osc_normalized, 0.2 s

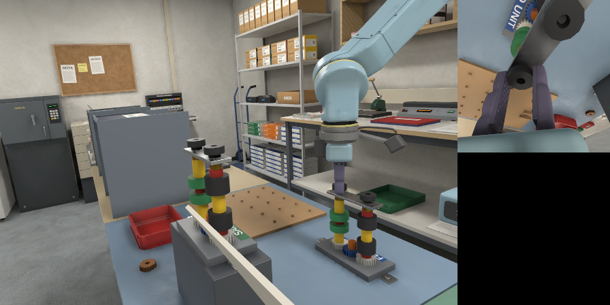R 564 -76 143, 0 0 -100, 74 67 0, 26. Camera 981 324 344, -42 -88 -22, -89 45 -8

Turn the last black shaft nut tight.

[0.007, -0.011, -0.005, -0.005, -0.004, -0.263, 0.45]
